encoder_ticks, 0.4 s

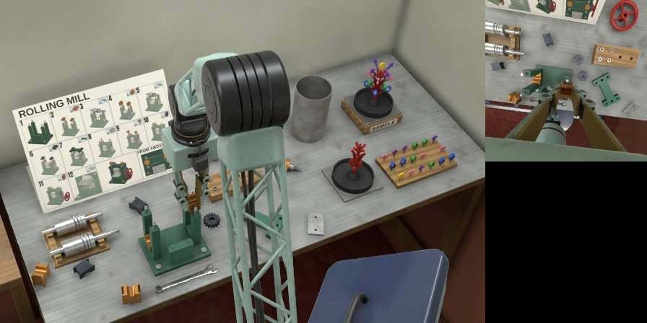R joints 100 20 119 0 41 -9, -80 -594 173, 0 0 -100, -100 3 0, 28. Torso joints 33. Base. Camera 411 469 1611, -34 -58 -74, -88 47 4
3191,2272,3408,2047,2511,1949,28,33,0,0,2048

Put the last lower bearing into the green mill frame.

3192,2283,3408,2049,2507,1951,0,33,0,0,2048
